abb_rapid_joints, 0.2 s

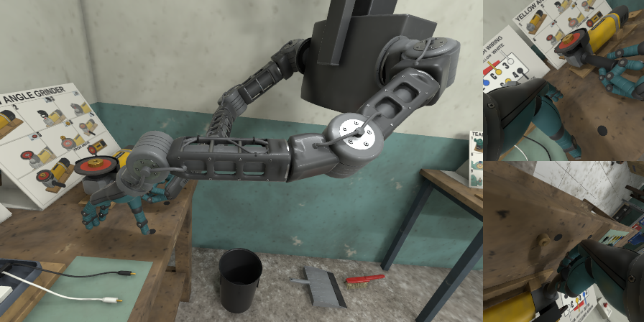R joints 48 14 -79 77 -10 -57 -39, 662 -24 59, 89 -44 -12, 27 71 -65, 17, tips 14 29 124, 24 60 125, 5 62 125, -10 41 59. L joints 58 15 -54 48 61 -51 -19, 721 112 53, 0 1 -100, -78 62 1, 96, tips 15 12 123, 21 -106 124, 4 -106 125, -13 -107 122. Torso joints 451. Base. Camera 679 575 427, -43 -80 -43, -90 43 10
T_ROB_R: MoveAbsJ [48.4,14.0,-78.7,77.2,-10.3,-57.2,-39.1], vmax, fine, tool0;
T_ROB_R: g_MoveTo 16.9;
T_ROB_R: Set_thumb [14.4,29.3,124.3];
T_ROB_R: Set_index [23.9,60.3,125.4];
T_ROB_R: Set_middle [4.6,62.2,125.0];
T_ROB_R: Set_ring [-9.7,40.5,59.0];
T_ROB_L: MoveAbsJ [57.7,15.1,-54.1,48.0,61.1,-51.3,-18.8], vmax, fine, tool0;
T_ROB_L: g_MoveTo 96.0;
T_ROB_L: Set_thumb [15.1,12.0,123.1];
T_ROB_L: Set_index [21.1,-105.7,124.2];
T_ROB_L: Set_middle [4.0,-106.2,125.3];
T_ROB_L: Set_ring [-12.5,-106.9,121.5];
Set_torso [451.2];
Set_base [0.0,0.0,0.0];

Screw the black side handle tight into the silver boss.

T_ROB_R: MoveAbsJ [39.7,15.4,-72.3,77.1,-36.1,-46.6,-9.0], vmax, fine, tool0;
T_ROB_R: g_MoveTo 2.4;
T_ROB_R: Set_thumb [19.8,66.3,107.7];
T_ROB_R: Set_index [20.6,41.9,117.8];
T_ROB_R: Set_middle [4.9,43.5,116.3];
T_ROB_R: Set_ring [-9.7,40.9,57.9];
T_ROB_L: MoveAbsJ [57.8,15.1,-54.1,47.8,61.2,-51.3,-18.9], vmax, fine, tool0;
Set_base [-0.1,-0.1,0.0];
